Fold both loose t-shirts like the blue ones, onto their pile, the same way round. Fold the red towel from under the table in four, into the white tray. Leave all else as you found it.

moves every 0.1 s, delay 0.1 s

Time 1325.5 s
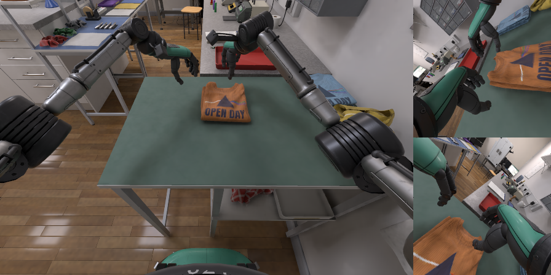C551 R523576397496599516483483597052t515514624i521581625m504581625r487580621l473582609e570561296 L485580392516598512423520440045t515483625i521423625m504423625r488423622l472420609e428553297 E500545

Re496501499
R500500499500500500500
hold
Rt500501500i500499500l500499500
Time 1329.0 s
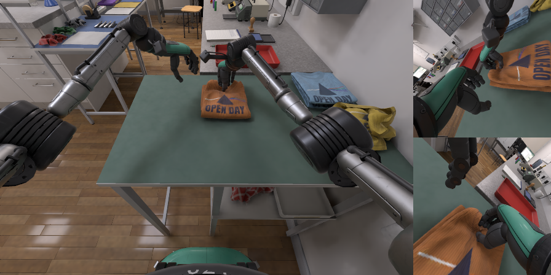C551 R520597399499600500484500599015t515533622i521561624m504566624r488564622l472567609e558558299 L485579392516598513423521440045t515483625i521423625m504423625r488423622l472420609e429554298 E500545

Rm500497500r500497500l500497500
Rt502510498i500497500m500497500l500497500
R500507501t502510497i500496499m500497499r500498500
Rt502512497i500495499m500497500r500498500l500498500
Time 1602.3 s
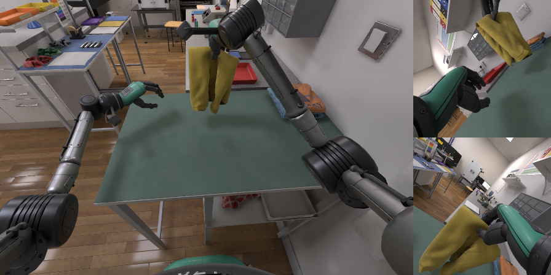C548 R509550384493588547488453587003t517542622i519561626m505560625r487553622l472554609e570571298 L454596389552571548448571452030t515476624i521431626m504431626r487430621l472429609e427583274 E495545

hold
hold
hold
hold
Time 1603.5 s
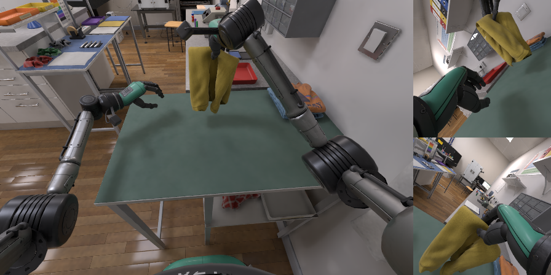C548 R509550384493588547488453587003t517542622i519561626m505560625r487553622l472554609e570571298 L454596389552571548448571452030t515476624i521431626m504431626r487430621l472429609e427583274 E495545

hold
hold
hold
Re493505498
R499499499e482511495
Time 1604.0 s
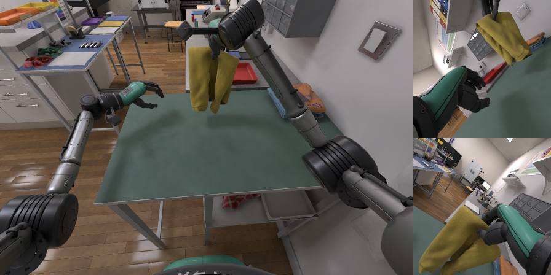C548 R509550384493588547488453587003t517542622i519561626m505560625r487553622l472554609e569571297 L454596389552571548448571452030t515476624i521431626m504431626r487430621l472429609e427583274 E495545

Re476515493
Re474514492
Re481509494
R501500500
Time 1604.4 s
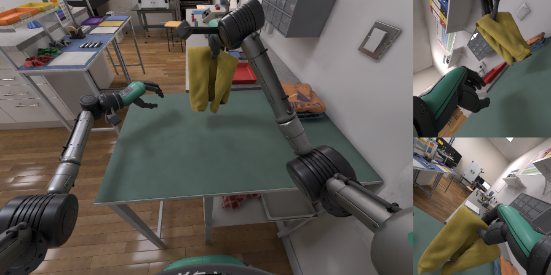C548 R509550384493588547488453587003t517542622i519561626m505560625r487553622l472554609e561576295 L454596389552571548448571452030t515476624i521431626m504431626r487430621l472429609e427583274 E495545

hold
hold
hold
hold
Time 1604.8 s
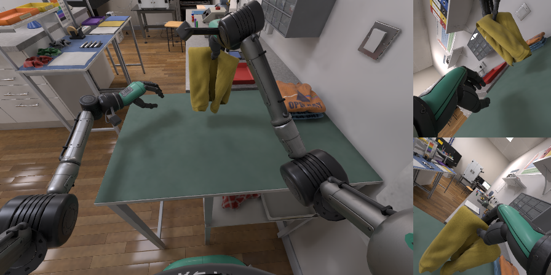C548 R509550384493588547488453587003t517542622i519561626m505560625r487553622l472554609e559577294 L454596389552571548448571452030t515476624i521431626m504431626r487430621l472429609e427583274 E495545

hold
hold
hold
hold
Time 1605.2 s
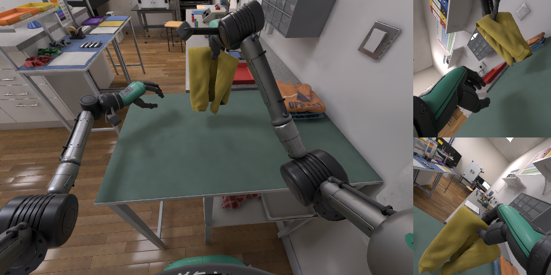C548 R509550384493588547488453587003t517542622i519561626m505560625r487553622l472554609e559577294 L454596389552571548448571452030t515476624i521431626m504431626r487430621l472429609e427583274 E495545

hold
hold
R510496507e514493505
R521493515502499500500e527487508
R526493518e525489506
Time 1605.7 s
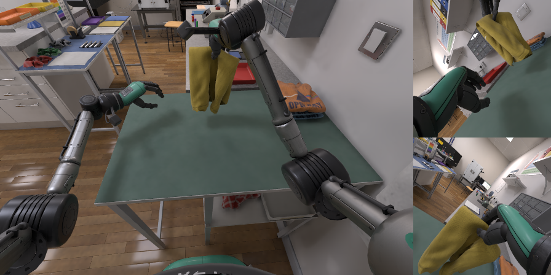C548 R511550385493588547488453587003t517542622i519561626m505560625r487553622l472554609e561576295 L455596389552571548448571452030t515476624i521431626m504431626r487430621l472429609e427583274 E495545

R526493517502500500500m500490496e517492503
R525492517503500500500
R524491517503499500500
R524493517502499501500
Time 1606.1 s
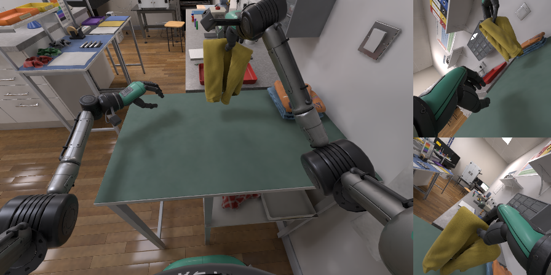C548 R523546394493586550487449585003t517542622i519561626m504560626r487553622l472554609e571571297 L454596389552571548448571452030t515476624i521431626m504431626r487430621l472429609e427583274 E495545

R525493518502500501500
R526492518503500500500
R525492517503499500500
R525495514
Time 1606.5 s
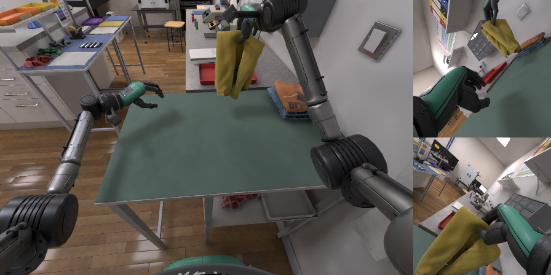C548 R533543401492585552487447584003t517542622i519561626m504560626r487553622l472554609e574568298 L454597389552571548448571452030t515476624i521431626m504431626r487430621l472429609e427583274 E495545

R526497512502500500500
R526497511503500500500
R525498510
R526498510502500501500
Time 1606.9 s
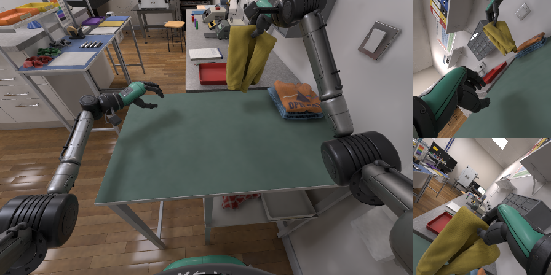C548 R545542408491583555486444582003t517543622i519561626m504560626r487553622l472554609e579566298 L454597389552571548448571452030t515476624i521431626m504431626r487430621l472429609e427583274 E495545

R526498511503500501500
R526498511
R525498511502500500500
R525497511502499500500
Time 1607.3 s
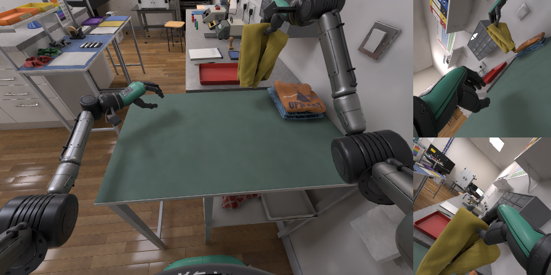C548 R555541412490581557487442580003t517543622i519561626m504560626r487553622l472554609e582564298 L454596389552571548448571452030t515476624i521431626m504431626r487430621l472429609e427583274 E495545

R526497511502499500500
R526498511502500500500
R526498510503500501500
R527499510
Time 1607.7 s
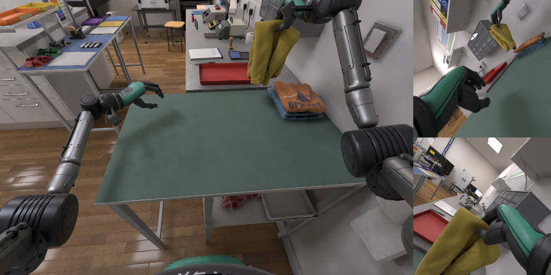C548 R566540417490580559486440579002t517543622i519561626m504560626r487553622l472554609e585560299 L454596389552571548448571452030t515476624i521431626m504431626r487430621l472429609e427583274 E495545

R528500509502500500500
R529500508502500500500
R529501508502500500500
R529500509502499500500
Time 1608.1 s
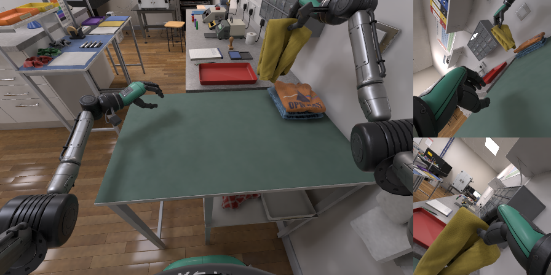C548 R579540422489578562486437577002t517543622i519561626m504560626r487553622l472554609e588557299 L454597389552571548448571452030t515476624i521431626m504431626r487430621l472429609e427583274 E495545

R529501509502499500500
R529500508503500501500
R529501508
R529501509502500500500
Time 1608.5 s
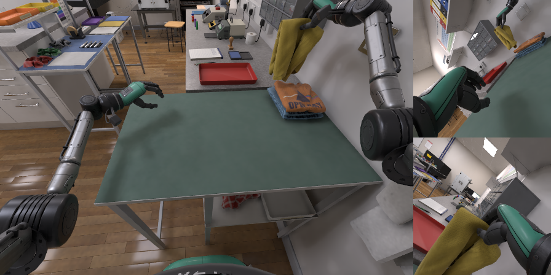C548 R591541426488576564486435575002t517543622i519561626m504560626r487553622l472554609e589550301 L454597389552571548448571452030t515476624i521431626m504431626r487430621l472429609e427583274 E495545

R526500508
R516500505501500500500
hold
hold
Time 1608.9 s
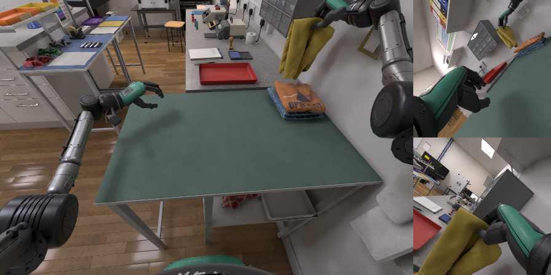C548 R602541429487575565486433573002t517543622i519561626m504560626r487553622l472554609e588539303 L454597389552571548448571452030t515476624i521431626m504431626r487430621l472429609e427583274 E495545

hold
hold
hold
R500499499
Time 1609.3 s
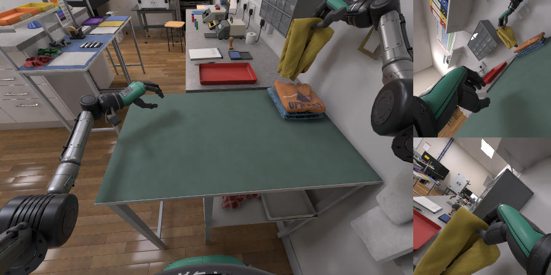C548 R602541429487575565486433573002t517543622i519561626m504560626r487553622l472554609e588539303 L454597389552571548448571452030t515476624i521431626m504431626r487430621l472429609e427583274 E495545

R500499498
R500499498
hold
hold
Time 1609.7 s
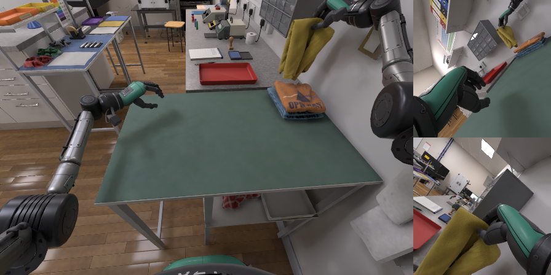C548 R602541429487575565486433573002t517543622i519561626m504560626r487553622l472554609e589541303 L454596389552571548448571452030t515476624i521431626m504431626r487430621l472429609e427583274 E495545

hold
E494497
E474486
E445469
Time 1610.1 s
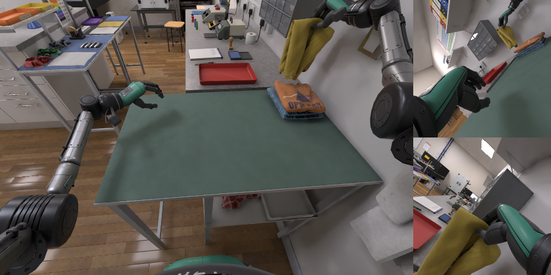C548 R599541430486575565485433573002t517543622i519561626m504560626r487553622l472554609e588541304 L452597388551571549449571451030t515476624i521431626m504431626r487430621l472429609e426583273 E494545

E422456
E418454
E437465
hold
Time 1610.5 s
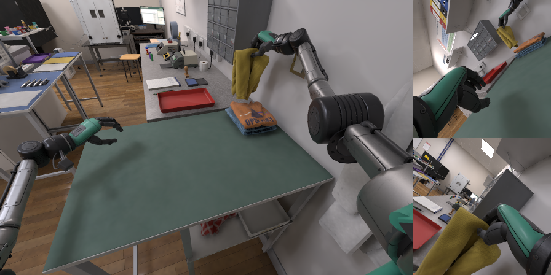C538 R534545447467575558463433565002t517543622i519561626m504560626r487553622l472554609e562544324 L407600363534571562466571438030t515476624i521431626m504431626r487430621l472429609e417586246 E477535

hold
hold
hold
hold
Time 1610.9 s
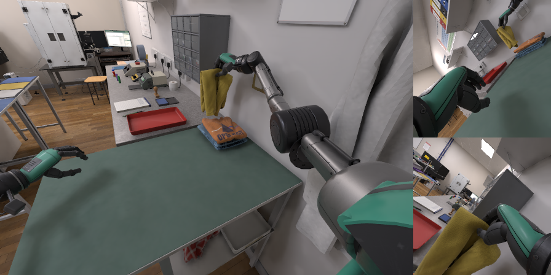C535 R516546449463575555458433562002t517543622i519561626m504560626r487553622l472554609e554545328 L396601354529571565471571435030t515476624i521431626m504431626r487430621l472429609e416587238 E472532

hold
hold
R503499500 B500500501
R509499499500501500500 B500500505
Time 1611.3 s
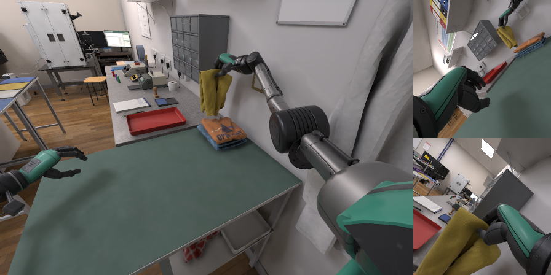C535 R516546449462575555458433562002t517543622i519561626m504560626r487553622l472554609e554545328 L396601354529571565472571435030t515476624i521431626m504431626r487430621l472429609e416587238 E472532

R516499498500502500500 B500500510
R521500498500503500500 B500500514
R525499498500503500500 B500500517
R528499497500503500500 B500500519
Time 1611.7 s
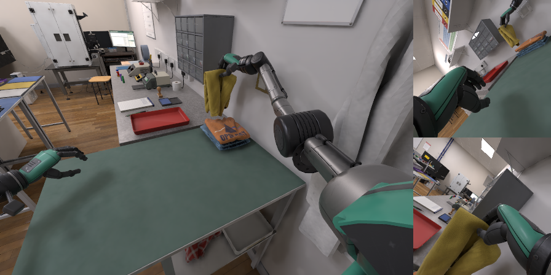C535 R524546448464575556460434563002t517543622i519561626m504560626r487553622l472554609e558549327 L396601354529571565472571435030t515476624i521431626m504431626r487430621l472429609e416587237 E472532

R529499496501504500500 B500500519
R527500496500504500500 B500500517
R523500497500503500500 B500500515
R517499498500502500500 B500500512
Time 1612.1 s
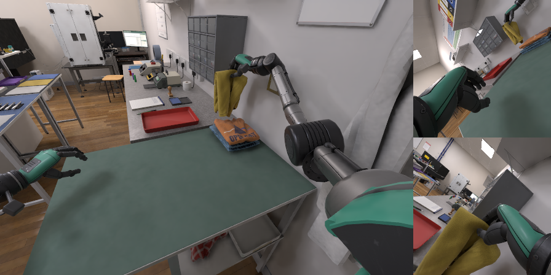C535 R536546447468575558464434565002t517543622i519561626m504560626r487553622l472554609e565553326 L396601354529571565472571435030t515476624i521431626m504431626r487430621l472429609e416587237 E472532

R509499498 B500500507
R504500499
hold
hold
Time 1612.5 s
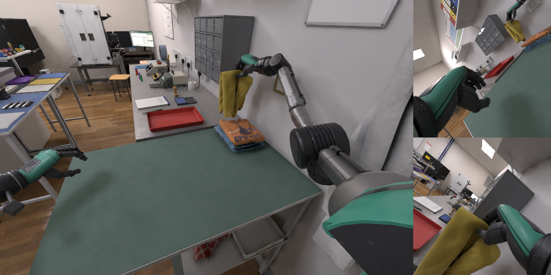C535 R539546447468575558464434566002t517543622i519561626m504560626r487553622l472554609e567554325 L396601354529571565472571435030t515476624i521431626m504431626r487430621l472429609e416587238 E472532

hold
hold
hold
hold
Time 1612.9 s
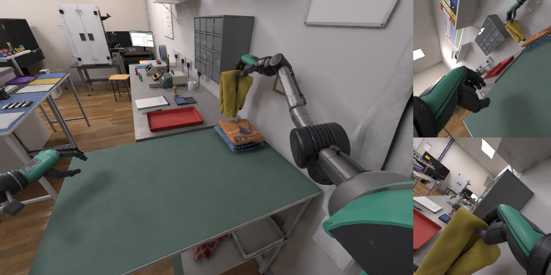C535 R539546447468575558464434566002t517543622i519561626m504560626r487553622l472554609e566553325 L396601354529571565472571435030t515476624i521431626m504431626r487430621l472429609e416587238 E472532

hold
hold
hold
hold
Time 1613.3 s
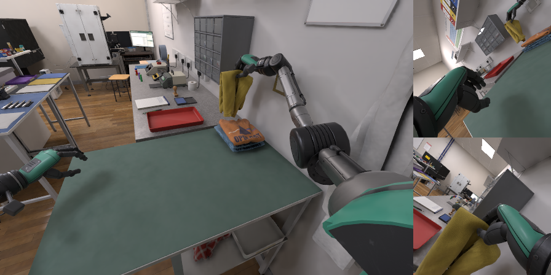C535 R539546447468575558464434566002t517543622i519561626m504560626r487553622l472554609e566553325 L396601354529571565472571435030t515476624i521431626m504431626r487430621l472429609e416587238 E472532

hold
hold
hold
hold
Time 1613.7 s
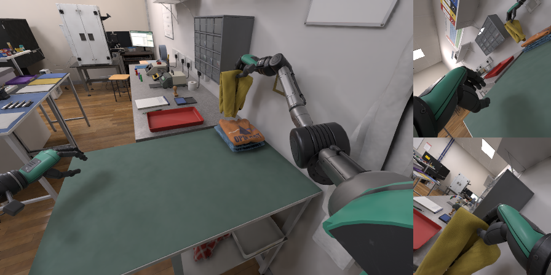C535 R539546447468575558464434566002t517543622i519561626m504560626r487553622l472554609e566553325 L396601354529571565472571435030t515476624i521431626m504431626r487430621l472429609e416587238 E472532

hold
hold
hold
hold
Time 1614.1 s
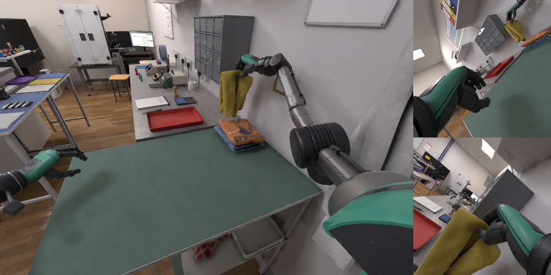C535 R539546447468575558464434566002t517543622i519561626m504560626r487553622l472554609e566553325 L396601354529571565472571435030t515476624i521431626m504431626r487430621l472429609e416587238 E472532

hold
hold
hold
R499501505502501501500
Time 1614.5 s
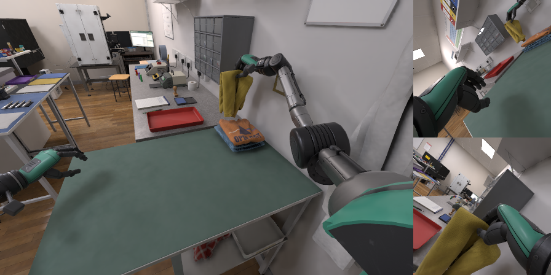C535 R539546447468575558464434566002t517543622i519561626m504560626r487553622l472554609e566553325 L396601354529571565472571435030t515476624i521431626m504431626r487430621l472429609e416587238 E472532

R497502510504503502500
R495503512505504502500
R495503512505503502500
R496503512504503502500
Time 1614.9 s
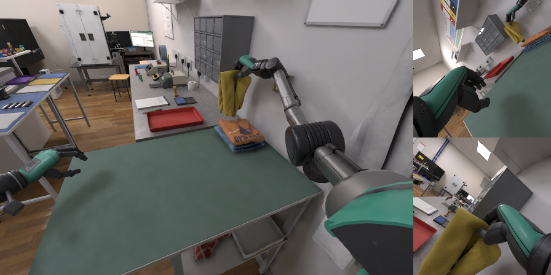C535 R538547451469571564469429563002t517543622i519561626m504560626r487553622l472554609e564553326 L396601354529571565472571435030t515476624i521431626m504431626r487430621l472429609e416587238 E472532

R496504510504503502500
R498508506
R499512502t502523489
R500514500
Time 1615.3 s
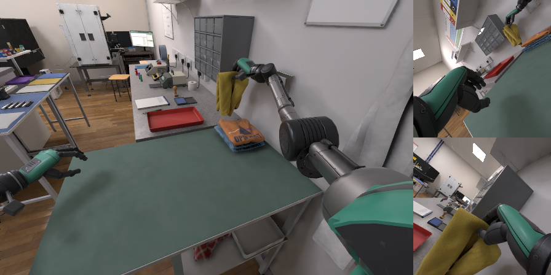C535 R537550455469567568472426561002t517543622i519561626m504560626r487553622l472554609e560551327 L396601354529571565472571435030t515476624i521431626m504431626r487430621l472429609e416587238 E472532

R501514499
R502511495r500499499
R503508491499500500500t502523489
R504508489498499499500
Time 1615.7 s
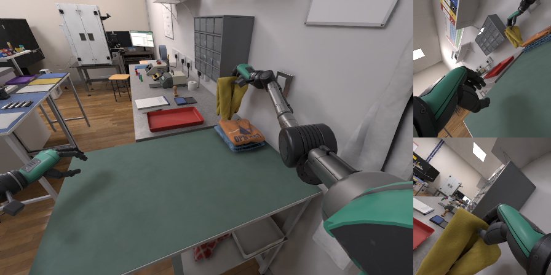C535 R537555454469567567472426561002t517543622i519561626m504560626r487552622l472554609e561554326 L396601354529571565472571435030t515476624i521431626m504431626r487430621l472429609e416587238 E472532

R504507489
R504507490499499499500
R504507490498499499500
R504507489498498500500
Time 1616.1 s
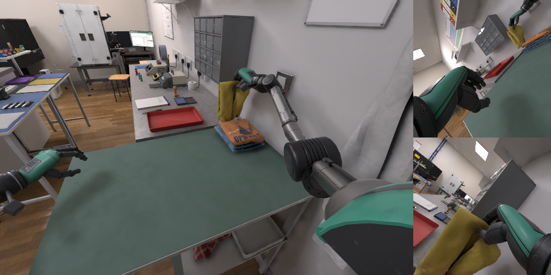C535 R539559449470569565470428563002t517543622i519561626m504560626r487552621l472554609e565562323 L396601354529571565472571435030t515476624i521431626m504431626r487430621l472429609e416587238 E472532

R504507489498498500500
R504507489
R504507489498499499500
R504507488498499499500
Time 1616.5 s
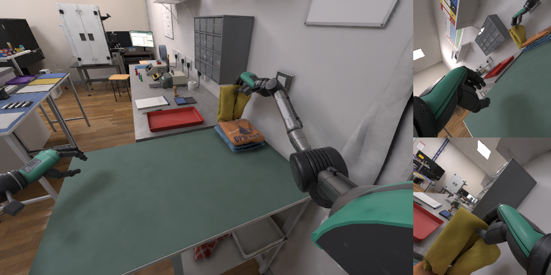C535 R541563445469571563469430564002t517543622i519561626m504560626r487552621l472554609e569567320 L396601354529571565472571435030t515476624i521431626m504431626r487430621l472429609e416587238 E472532

R505507488498499499500
R505508488498499499500
R505507489498499499500
R504507489498499499500
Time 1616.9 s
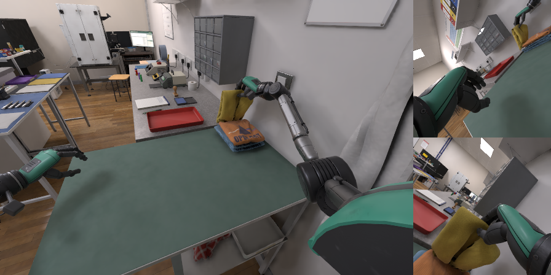C535 R543566439469574560466433566002t517543622i519561626m504560626r487552621l472554609e574572315 L396601354529571565472571435030t515476624i521431626m504431626r487430621l472429609e416587238 E472532

R504507488498499499500
R504508488498499499500
R504507489498499499500
R503504493
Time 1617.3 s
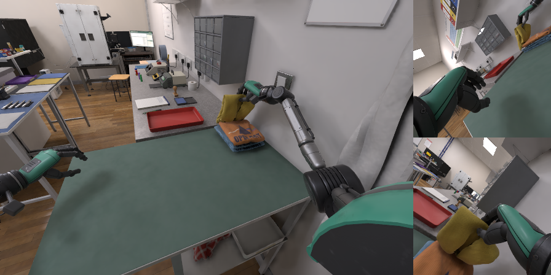C535 R545570434470576558465435567002t517543622i519561626m504560626r487552621l472554609e577574313 L396601354529571565472571435030t515476624i521431626m504431626r487430621l472429609e416587238 E472532

R501501498
hold
hold
hold
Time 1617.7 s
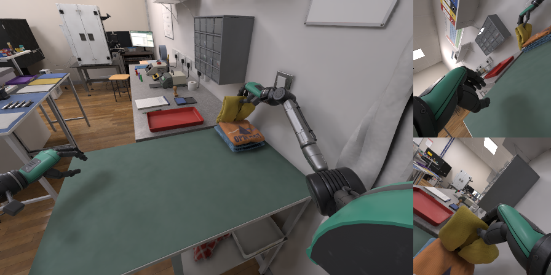C535 R545570433470577557464436568002t517543622i519561626m504560626r487552621l472554609e578575311 L396601354529571565472571435030t515476624i521431626m504431626r487430621l472429609e416587238 E472532

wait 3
Re490504501
Re484507502
hold
hold
